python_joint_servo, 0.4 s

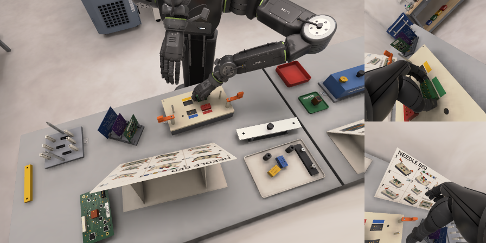R joints 141 11 -113 102 100 -67 86, 472 39 343, 0 0 -100, 100 0 0, 81, tips 13 -10 103, 18 89 104, 3 90 105, -11 90 102, -24 88 86. L joints 95 57 -119 135 55 -36 31, 374 102 68, 0 -2 -100, -50 87 -1, 38, tips 12 -13 104, 19 -64 105, 6 -64 105, -8 -36 47, -18 -35 43. Torso joints 736. Base. Camera 875 169 794, -44 -16 -89, -22 97 -7
right.servo_j([2.468, 0.194, -1.980, 1.782, 1.752, -1.177, 1.503])
right.gripper.move(0.081)
right.move_thumb(0.013, -0.010, 0.103)
right.move_index(0.018, 0.089, 0.104)
right.move_middle(0.003, 0.090, 0.105)
right.move_ring(-0.011, 0.090, 0.102)
right.move_little(-0.024, 0.088, 0.086)
left.servo_j([1.663, 1.002, -2.082, 2.350, 0.957, -0.626, 0.547])
left.gripper.move(0.038)
left.move_thumb(0.012, -0.013, 0.104)
left.move_index(0.019, -0.064, 0.105)
left.move_middle(0.006, -0.064, 0.105)
left.move_ring(-0.008, -0.036, 0.047)
left.move_little(-0.018, -0.035, 0.043)
torso.move(0.736)
base.move(0.000, 0.000, 0.000)

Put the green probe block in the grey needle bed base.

right.servo_j([2.462, 0.193, -1.982, 1.773, 1.753, -1.176, 1.495])
left.servo_j([1.628, 0.990, -2.085, 2.324, 0.924, -0.611, 0.553])
left.gripper.move(0.023)
left.move_thumb(0.015, -0.048, 0.092)
left.move_index(0.018, -0.046, 0.101)
left.move_middle(0.005, -0.047, 0.100)
left.move_ring(-0.009, -0.035, 0.047)
left.move_little(-0.018, -0.034, 0.043)
